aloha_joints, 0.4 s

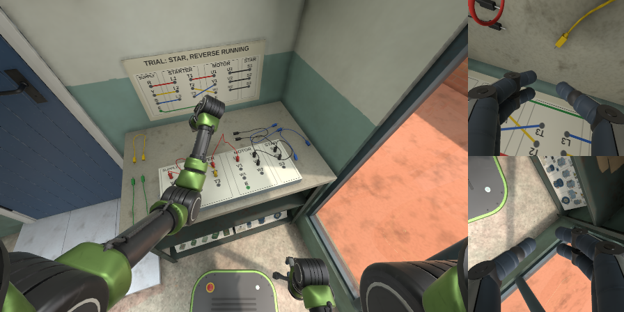R joints -1 -48 129 4 -96 11, 197 -227 692, 42 -5 -90, 89 -17 43, 24, tips 0 -21 145, 12 20 147, -12 20 146. L joints -14 37 78 -39 -103 -56, 758 127 926, 59 -3 -81, -29 93 -24, 24, tips 0 21 145, 12 -20 147, -12 -20 146. Torso joints 553. Base. Head 0 53. Camera 112 -14 1550, 60 1 -80, 0 -100 -1
[-0.248, 0.637, 1.370, -0.680, -1.794, -0.969, 0.19, 0.000, 0.021, 0.145, 0.012, -0.020, 0.147, -0.012, -0.020, 0.146, -0.026, -0.832, 2.256, 0.063, -1.668, 0.198, 0.19, 0.000, -0.021, 0.145, 0.012, 0.020, 0.147, -0.012, 0.020, 0.146, 0.553, 0.000, 0.000, 0.000, -0.001, 0.920]

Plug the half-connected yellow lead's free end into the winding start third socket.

[-0.249, 0.639, 1.364, -0.680, -1.792, -0.967, 0.19, 0.000, 0.020, 0.145, 0.012, -0.020, 0.147, -0.012, -0.021, 0.147, -0.016, -0.830, 2.255, 0.062, -1.670, 0.188, 0.19, 0.000, -0.021, 0.145, 0.012, 0.020, 0.147, -0.012, 0.020, 0.147, 0.553, -0.001, 0.003, 0.000, 0.000, 0.921]
